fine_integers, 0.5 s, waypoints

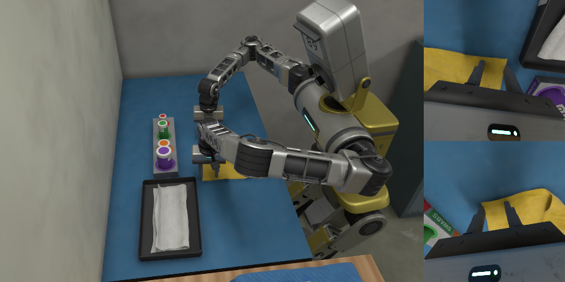R 361 -302 802, 0 5 -100, -99 17 1, 42. L 398 -93 803, -1 -5 -100, 98 -17 0, 42. Base. Camera 555 768 1724, -14 -74 -66, -98 19 0
36062,-30224,80208,-19964,23751,608,4231,39827,-9264,80257,23797,19960,-615,4225,0,0,0

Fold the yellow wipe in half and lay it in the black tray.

36282,-30287,79198,-20043,23665,598,3229,40068,-9248,79200,23660,20080,-604,3223,-20,3,0
